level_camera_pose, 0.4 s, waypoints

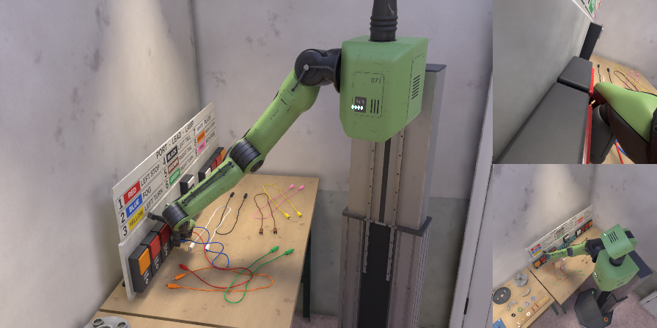R -273 832 1314, -25 96 14, 29 -7 95, 0, tips 7 37 105, 20 56 108, 7 45 63, -10 43 56. Base. Camera 877, -2 39 92, 100 4 0
R432708579475596514529493595000t500500500i500500500m500500500r500500500 B500500500

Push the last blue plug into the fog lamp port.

R430708579474596514529494595000t509518489i503481485
